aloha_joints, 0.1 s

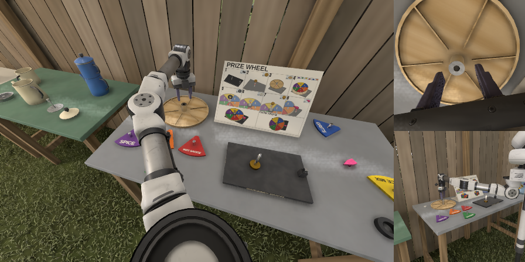R joints -23 97 90 45 85 95 144, 928 2 91, 0 1 -100, 24 -97 -1, 52. Torso joints 578. Base. Camera 249 -7 549, 68 -6 -73, -9 -100 0
[-0.393, 1.692, 1.577, 0.782, 1.490, 1.656, 2.508, 0.47, 0.578, 0.000, 0.000, 0.000]

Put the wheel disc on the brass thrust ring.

[-0.403, 1.686, 1.578, 0.799, 1.491, 1.649, 2.500, 0.47, 0.578, 0.000, 0.000, 0.000]
